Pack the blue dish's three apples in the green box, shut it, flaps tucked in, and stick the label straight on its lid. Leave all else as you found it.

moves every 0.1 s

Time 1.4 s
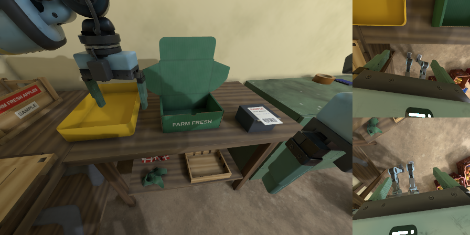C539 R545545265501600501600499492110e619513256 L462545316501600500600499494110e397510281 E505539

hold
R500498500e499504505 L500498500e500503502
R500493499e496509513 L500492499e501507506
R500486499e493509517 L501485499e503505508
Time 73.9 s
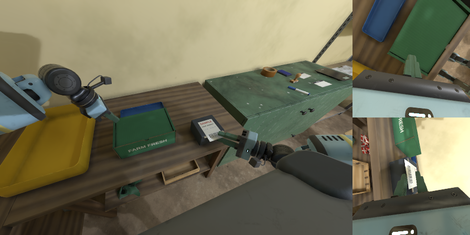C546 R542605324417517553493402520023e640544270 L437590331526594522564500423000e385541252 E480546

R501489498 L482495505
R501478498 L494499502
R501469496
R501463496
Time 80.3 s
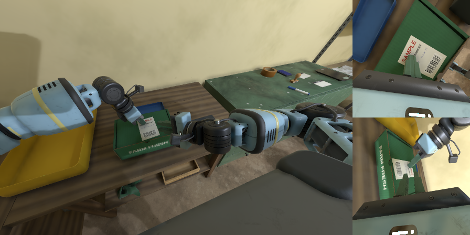C546 R482585320420538547484412544015e602566310 L460602338526594523564501423000e400546265 E480546

L503490491
L506491482
L508501476
L506511483
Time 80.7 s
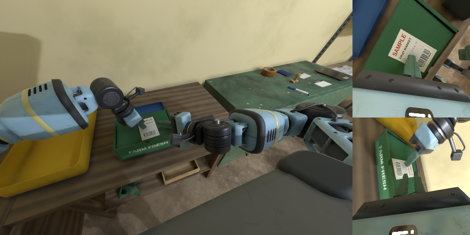C546 R482585320420538547485412544015e601566310 L463600331526594522564500423000e397545263 E480546

L502514494
L501510499
hold
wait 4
R500500502
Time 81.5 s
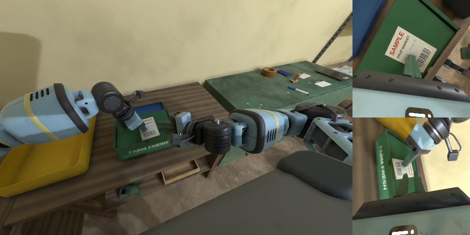C546 R482585320420538547484412544015e601566310 L463602330526594523564501423000e396547263 E480546

hold
hold
hold
R504495505495500498540 L495489496499501500540e496490497
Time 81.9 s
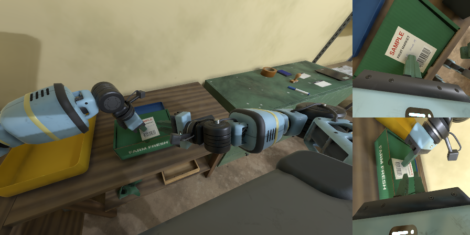C546 R482585321420538547484412544015e602566310 L463602330526594523564501423000e396547263 E480546

R509488510491500497540 L489471490499500500540e488481491
R512482512489500496540 L479459484500500500540e479478483
R512483511488500496528 L473463477500500500540e474483477
R510483511489500497500 L472467478500500500540e475486476
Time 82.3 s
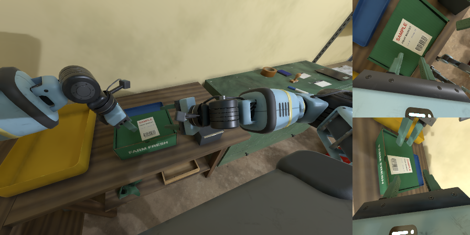C546 R486579325423549541480420557060e606555310 L455588323526594522564501423042e388539256 E480546

R508488508491500497500 L476475482499500500528e481489480
R506495505495500498500 L487486490e490492488
R502498502 Le497496496
hold
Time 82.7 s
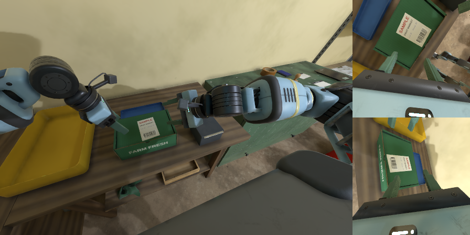C546 R488577327424554536477426563060e608550309 L449581318526594522564500423070e383535250 E480546

L500502500
hold
hold
R500500499
R500500499
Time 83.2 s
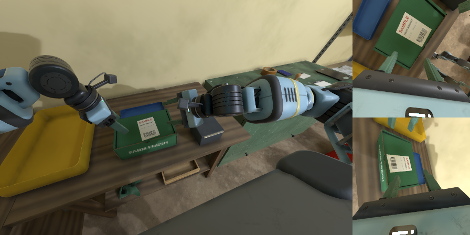C546 R488576327424554537477426563060e608550309 L449581318526594522564500423070e383536250 E480546

R500500499
hold
hold
hold
L511508509501505500508
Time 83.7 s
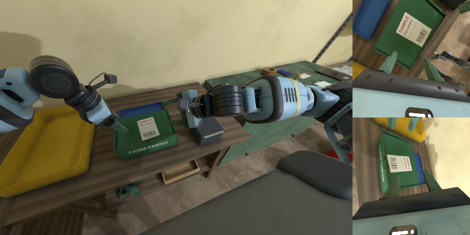C546 R488576327424554537477426563060e608550309 L449581318526594522564500423070e383536250 E480546

L522516517501509500500
L529521523501512501500
L531521524502512501500
L531522523502512500500e529511523
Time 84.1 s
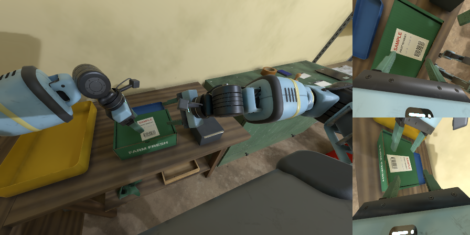C546 R488576327424554537477426563060e608550309 L462590328529594519549502413078e393541260 E480546

L528523521502512500500e528510520
L519523515501508501500
L510523507501504501500
L503519503
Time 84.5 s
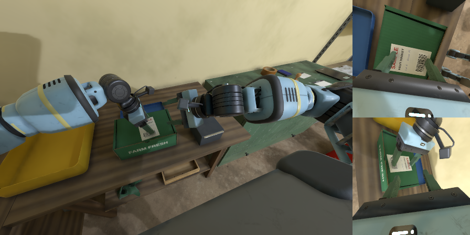C546 R488576327424554537477426563060e608550309 L469600333530594517539504408078e402545266 E480546

L500516500
L500509500500501500500
L500506500500503500500
L499506501500505500500
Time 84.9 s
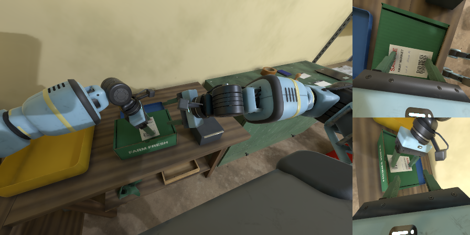C546 R488576327424554537477426563060e607550310 L469602334531594516537504407078e403548267 E480546

L499506501500506500500
L499506501500506501500
L499506501500505501500
L499506501500503501500
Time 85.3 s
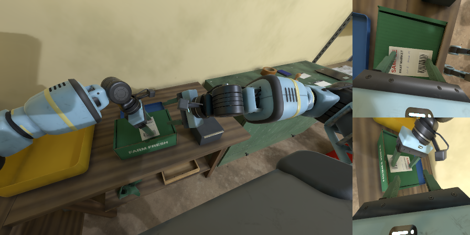C546 R488576327424554537477426563060e608550310 L469602334532594514530504405078e403548267 E480546

hold
hold
L495492500
L491478498
L483468493e485481491
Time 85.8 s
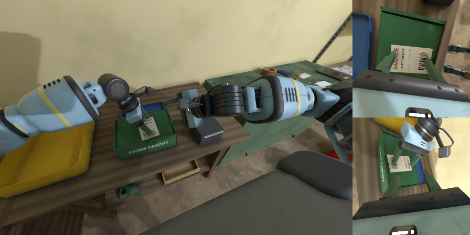C546 R488576327424554536477426563060e608550309 L467597333532594514530504405078e402546266 E480546

L475469488
L471470486
L471473487
L475477489
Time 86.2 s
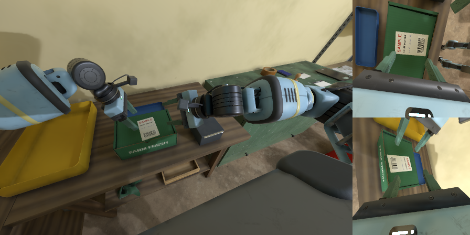C546 R488576327424554536477426563060e608550309 L457586329531594514530505405078e393540260 E480546

L481481491
L490490495
hold
L500500500
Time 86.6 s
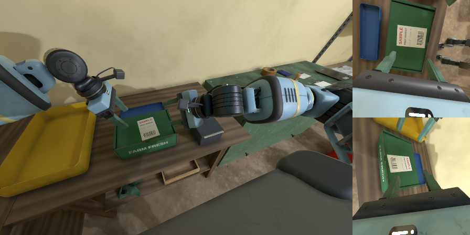C546 R488576327424554537477426563060e608550309 L451580325532594514529504405078e389538257 E480546

hold
hold
hold
hold
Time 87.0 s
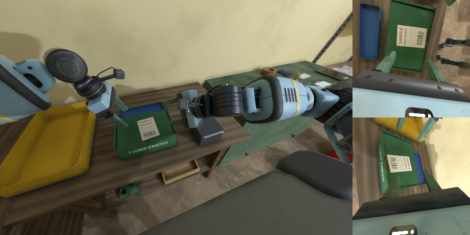C546 R488576327424554537477426563060e608550309 L451580325532594514529504405078e389538257 E480546

hold
hold
hold
hold
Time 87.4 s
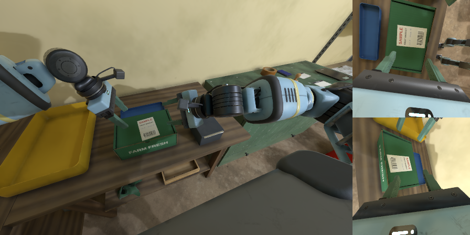C546 R488576327424554537477426563060e608550309 L451580325531594514530504405078e389538256 E480546

done
